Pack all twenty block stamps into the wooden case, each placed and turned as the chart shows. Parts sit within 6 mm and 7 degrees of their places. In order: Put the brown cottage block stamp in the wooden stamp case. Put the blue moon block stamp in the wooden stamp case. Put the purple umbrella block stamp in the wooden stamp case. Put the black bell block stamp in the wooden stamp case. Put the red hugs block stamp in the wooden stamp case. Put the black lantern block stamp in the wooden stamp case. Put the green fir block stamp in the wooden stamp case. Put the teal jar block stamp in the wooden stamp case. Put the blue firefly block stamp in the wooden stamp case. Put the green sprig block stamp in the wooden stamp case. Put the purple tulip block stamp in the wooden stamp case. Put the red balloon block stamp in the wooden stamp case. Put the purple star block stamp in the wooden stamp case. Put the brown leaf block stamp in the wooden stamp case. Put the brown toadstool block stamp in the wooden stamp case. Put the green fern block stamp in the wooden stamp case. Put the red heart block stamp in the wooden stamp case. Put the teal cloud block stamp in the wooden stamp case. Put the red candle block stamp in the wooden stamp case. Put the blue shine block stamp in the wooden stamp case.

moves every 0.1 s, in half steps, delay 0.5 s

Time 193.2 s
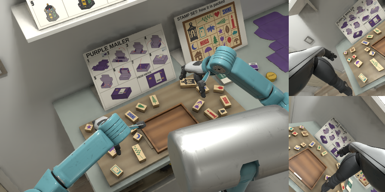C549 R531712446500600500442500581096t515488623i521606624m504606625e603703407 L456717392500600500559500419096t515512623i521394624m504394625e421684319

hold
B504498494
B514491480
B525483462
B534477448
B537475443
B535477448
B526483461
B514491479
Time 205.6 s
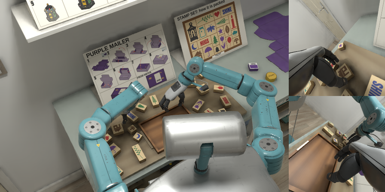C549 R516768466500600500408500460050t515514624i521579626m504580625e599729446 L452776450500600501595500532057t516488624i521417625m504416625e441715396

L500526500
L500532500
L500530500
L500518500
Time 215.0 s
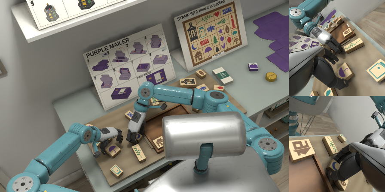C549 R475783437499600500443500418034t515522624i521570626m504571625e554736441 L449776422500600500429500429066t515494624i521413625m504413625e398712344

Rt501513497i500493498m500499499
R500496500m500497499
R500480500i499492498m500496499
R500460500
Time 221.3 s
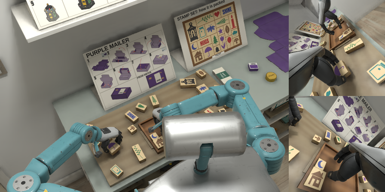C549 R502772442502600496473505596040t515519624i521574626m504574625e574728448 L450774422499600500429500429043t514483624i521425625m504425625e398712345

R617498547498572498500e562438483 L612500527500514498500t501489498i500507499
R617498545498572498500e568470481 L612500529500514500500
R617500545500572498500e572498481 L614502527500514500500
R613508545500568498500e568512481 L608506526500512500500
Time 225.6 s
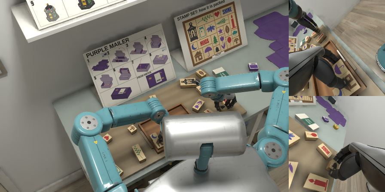C549 R571773468500600500592500540027t515525624i521566626m504568625e615707441 L509779434480597489415477452066t516494625i521413625m504413626e439704394

R421500454498426502500 L421500434503538490500
R423502454498426500500 L417500431500540496500
R423502456500428500500 L417500431498540500500
R423502456500428502500e473492506 L415496429498540502500
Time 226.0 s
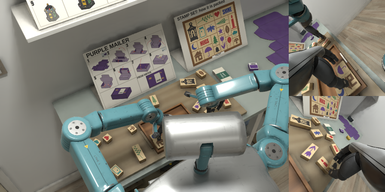C549 R557770460501600500564499576027t515525624i521566626m504568625e611704442 L506773432493600497411492455066t516494625i521413625m504413626e429705387

R427506458498430502500 L415492429498540502500e459508431
R435510463498436502500 L417490429498540500500e467504433
R448514472500450502500 L421490436498540500500e473502436
R464516479500466502500 L428492440498536502500
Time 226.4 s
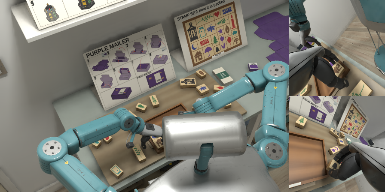C549 R541770450501600500515500599027t515525624i521566626m504568625e604702444 L491772419500600501402500479066t516494625i521413625m504413626e412712372

R481510488498482500500 L444494451498528502500
R494504496498494500500 L458496467498520502500
R500500500 L477498482
L492500493498504500500
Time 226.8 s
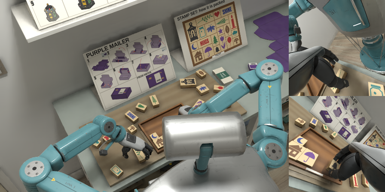C549 R525771442501600500465500594027t515525624i521566626m504568625e599702446 L473770404500600501400500507066t516494625i521413625m504413626e402715356

L500500500
hold
R500504502
R500516502500504500500
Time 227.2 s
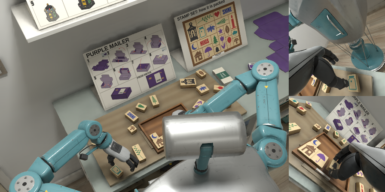C549 R520773439501600500450501587027t515525624i521566626m504568625e596703446 L461769394500600501404500528066t516494625i521413625m504413626e399715346

R498530502500506502500
R494534500
R492530495500502500500
R494522494
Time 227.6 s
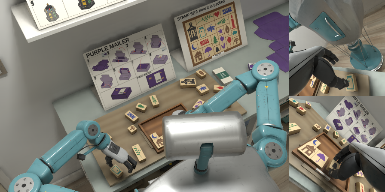C549 R520773439501600500450501587027t515525624i521566626m504568625e597703446 L460769394501600500404500529066t516494625i521413625m504413626e399716346

R499516492
hold
R500502498
hold
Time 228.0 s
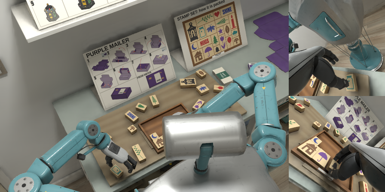C549 R520778439500600500453500588027t515525624i521566626m504568625e595707447 L460769394500600500404500529066t516494625i521413625m504413626e399716346

R500502500
Rt502508499i499494499
Rt501503500i500498500m500499500
R500500500t500499500i500501500m500501500
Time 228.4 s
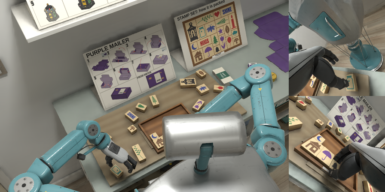C549 R519782438500600500453500588027t515525624i521566626m504568625e592709448 L460769394500600500404500529066t516494625i521413625m504413626e399716346

Rt500499500i500501500m500502500
Rt500498500i500502500m500502500
R500500500t500498500i500502500m500503500
R500496500t500494500i500507500m500506500
R500484500t500491500i500511499m500509500
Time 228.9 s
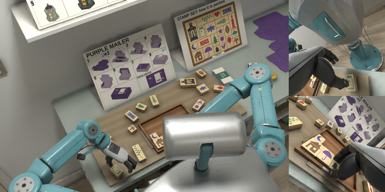C549 R519782438500600500453500588028t515524624i521567626m504568625e592709448 L460769394500600500404500529066t516494625i521413625m504413626e399716346

R502470502502498500500t500493500
R517456515502488500500e545466487
R540454531500476500500e588466473
R564470549498460500500e638486455
R581490562498448500500e653508436
R583500565500448500500e634512430 L500500500
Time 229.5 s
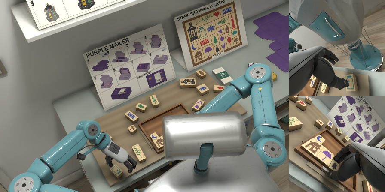C549 R519780438500600500453500588041t515518624i521574626m504575625e593709448 L460769394500600500404500529066t516494625i521413625m504413626e399716346

R578500560500450500500e599510435
R572500558500452500500
R570500558502454500500
R568500555502456500500e539532467
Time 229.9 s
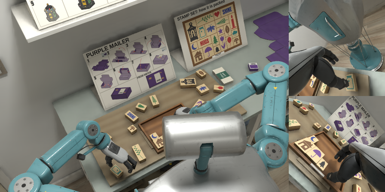C549 R527772444500600500439500579050t515514624i521580625m504579625e610703443 L460769394501600500404500529066t516494625i521413625m504413626e399716346

R568500555500454498500e526538478
R576500558500450498500e511534491
R581500562500446500500e498520504
R585504565500444500500
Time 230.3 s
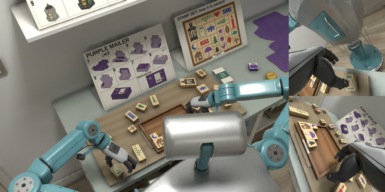C549 R543772456500600499414500552050t515514624i521580625m504579625e633706429 L460769393500600500404500529066t516494625i521413625m504413626e399715345

R583512567500444500500
R568516555500452500500
R551520540502464498500
R528516522502478498500
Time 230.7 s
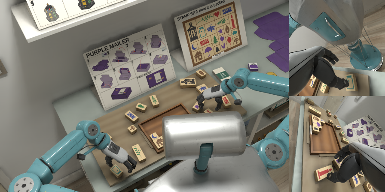C549 R559772469500600500402500521050t515514624i521580625m504579625e639713424 L460769394500600500404500529066t516494625i521413625m504413626e398716346

hold
R502502502
R500500500
Rt500503500i500499500m500499500
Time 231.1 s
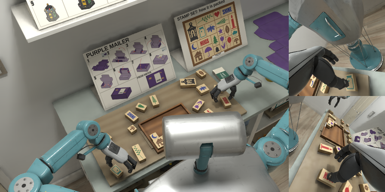C549 R576774482499600499401499484050t515514624i521580625m504579625e634715429 L460769394500600500404500529066t516494625i521413625m504413626e398716346

R500510500t500506500i500495500m500495500
R500522502500500498500
R500530502t500505500i500495500m500495500
R500532500t500504500i500496500m500495500
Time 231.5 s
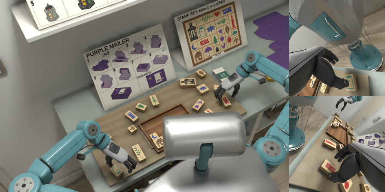C549 R580776485499600500403500474050t515514624i521580625m504579625e631716431 L460769393500600500404500529066t516494625i521413625m504413626e398716346

R500520500t500504500i500496500m500495500
R500508500t500504500i500496500m500495500
Rt500504500i500496500m500495500
Rt500504500i500496500m500495500
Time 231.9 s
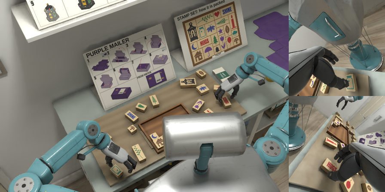C549 R579779485500600500403500474040t515520624i521576625m504575625e631716432 L460769393500600500404500529066t516494625i521413625m504413626e398716346

Rt500499500i500496500m500501500
Rt500499500m500501500
Rt500504499i500501500m500498499
Rt501509498i500499499m500496499
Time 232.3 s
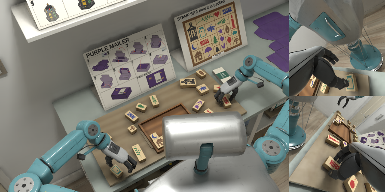C549 R579783485500600500403501474031t515524624i521571625m504569625e630718432 L460769394500600500404500529066t516494625i521413625m504413626e398716346

Rt501513497i500496499m500495499
Ri500494499
R500484500
R500464498
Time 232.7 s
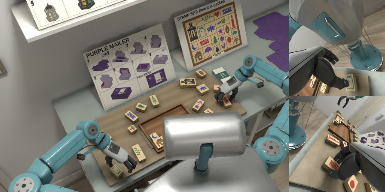C549 R579783485501600500403501474030t515523625i521568625m504569625e630718432 L460769393500600500404500529066t516494625i521413625m504413626e398716346

R490448495500504500500t500510498m501495498e509476491
R479442490500510500500
R450456476500524500500
R419478460500540500500
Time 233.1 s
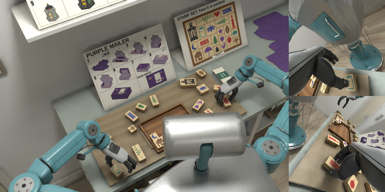C549 R579782485501600500403501474027t515526624i521568625m504568626e630718432 L460769394500600500404500529066t516494625i521413625m504413626e398716346

R398490450500550500500
R388496445500554502500
R390498447500554502500e491480507
R398500450500550502500e474472520
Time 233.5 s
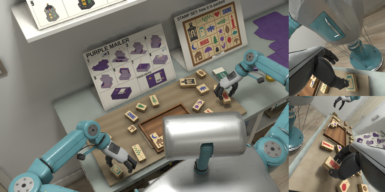C549 R576772483501600500402501480027t515526624i522568625m504568625e632714431 L460769393500600500404500529066t516494625i521413625m504413626e399716346

R403500452500548502500e460468529
R403500452500546502500e447482538
R402500450500546502500e432504547
R396502450500552502500e409512555
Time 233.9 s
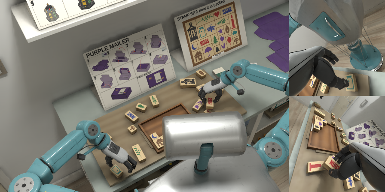C549 R555770473501600500401501516027t515526624i522568625m504568625e635712428 L460769393500600500404500529066t516494625i521413625m504413626e399716346

R390500449500556502500
R392502449502554502500
R401510452502550502500
R423516462500540502500
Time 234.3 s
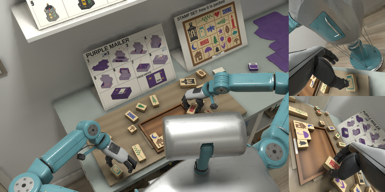C549 R534770463501600500412501548027t515526624i522568625m504568625e626707434 L460769393500600500404500529066t516494625i521413625m504413626e399715346

R446516472500528502500
R471510486500514500500
R490504495500504500500
hold
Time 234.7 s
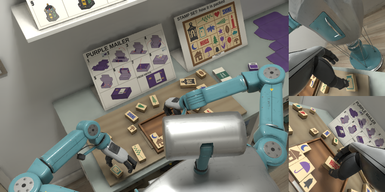C549 R512771452501600500436501577027t515526624i522568625m504568625e602708446 L460769393500600500404500529066t516494625i521413625m504413626e399716346

hold
R502516502500498502500e502502500
R502530502500496502500
R498534498
